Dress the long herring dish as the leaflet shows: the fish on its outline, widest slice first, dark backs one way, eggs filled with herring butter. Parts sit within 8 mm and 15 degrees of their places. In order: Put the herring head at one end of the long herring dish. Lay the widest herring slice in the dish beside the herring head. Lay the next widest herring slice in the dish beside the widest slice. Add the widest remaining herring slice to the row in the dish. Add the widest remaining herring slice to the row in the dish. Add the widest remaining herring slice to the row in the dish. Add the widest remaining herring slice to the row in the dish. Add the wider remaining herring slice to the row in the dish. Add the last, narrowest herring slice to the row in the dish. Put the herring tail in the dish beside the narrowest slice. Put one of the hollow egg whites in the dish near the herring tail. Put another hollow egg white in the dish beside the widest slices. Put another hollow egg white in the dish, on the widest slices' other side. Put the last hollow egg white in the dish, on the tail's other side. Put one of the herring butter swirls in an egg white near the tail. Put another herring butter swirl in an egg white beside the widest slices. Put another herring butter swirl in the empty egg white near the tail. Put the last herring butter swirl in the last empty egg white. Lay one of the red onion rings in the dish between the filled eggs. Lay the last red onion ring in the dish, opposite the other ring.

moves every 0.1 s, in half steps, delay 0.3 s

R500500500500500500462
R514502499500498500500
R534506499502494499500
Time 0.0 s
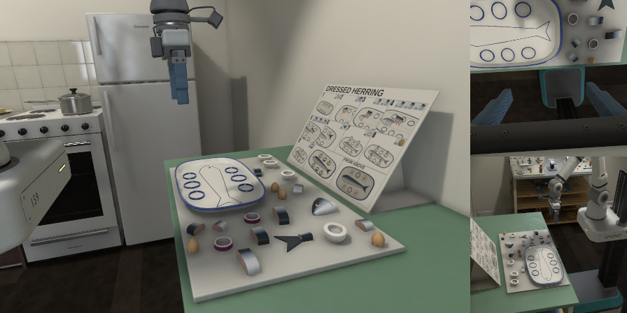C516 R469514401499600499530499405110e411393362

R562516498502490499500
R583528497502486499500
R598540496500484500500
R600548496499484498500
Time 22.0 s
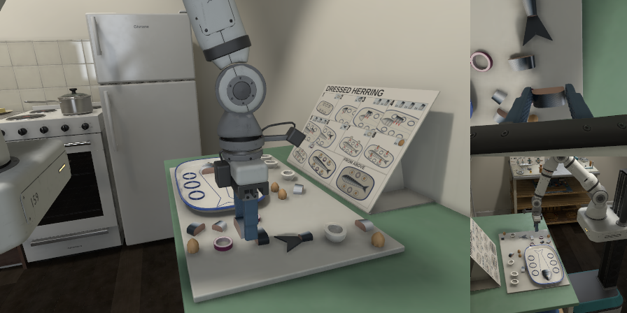C516 R500565360500600500521500402049e464420355

R468500636503560500500
R468500633503560500500
R468500633501562502500
R468500636503562500500
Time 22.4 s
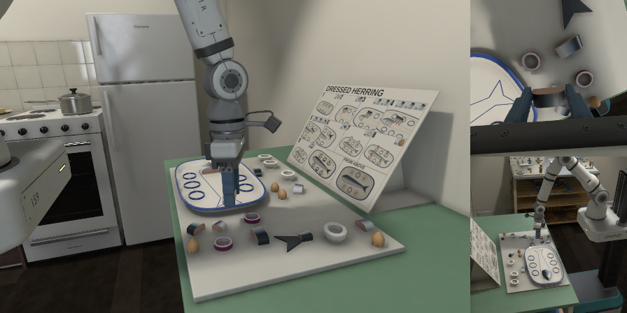C516 R492563389500600500475500403049e457418375

R468500636503560500500
R470500634503560500500
R470502634501560502500
R470504634503560500500
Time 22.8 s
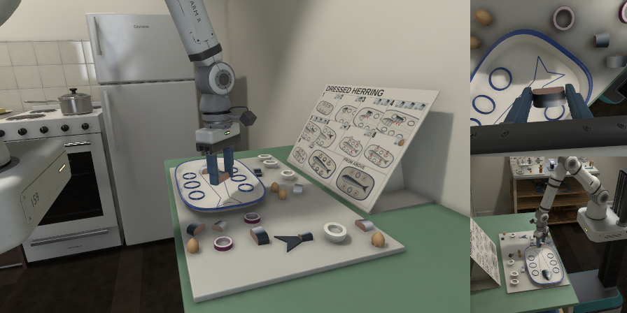C516 R486563416500600499437500423049e451421391

R469514624503556500500
R474522611503550500500
R481524580501538502500
R489516554501526502500
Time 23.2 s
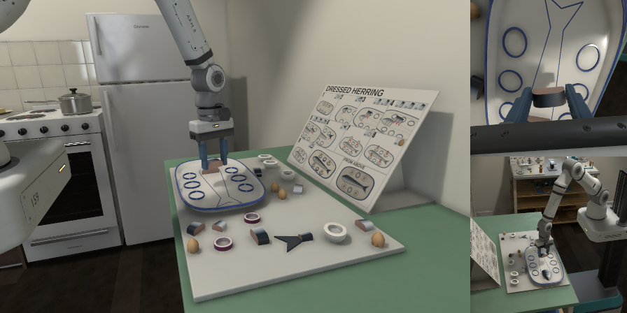C516 R481564440500600499413500451049e446425402

R494508525
hold
R500500500502500499500
hold
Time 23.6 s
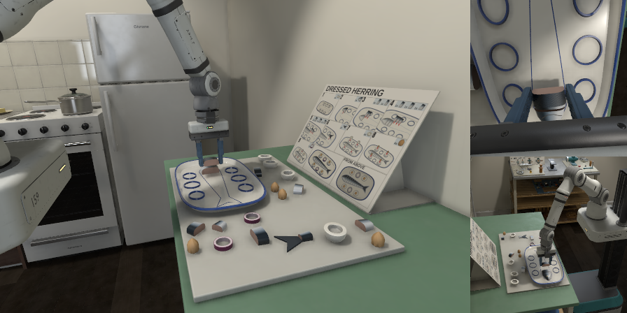C516 R477568455500600500404500473049e443432413

hold
R501512502
R501526502
R501536502
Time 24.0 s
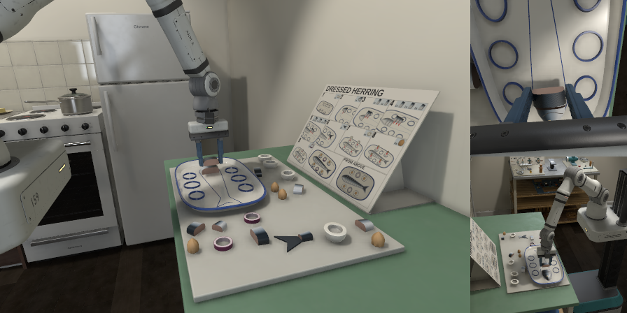C516 R477568455500600500404500473049e443432413

R501534502
R500524503
R499516506
R498508507
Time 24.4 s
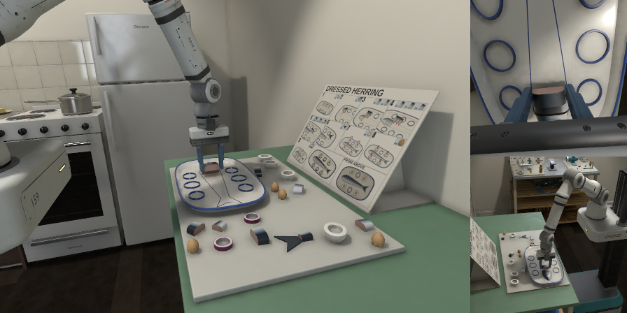C516 R477574455500600500404500473049e445435414

R498506504500500500513
hold
hold
hold
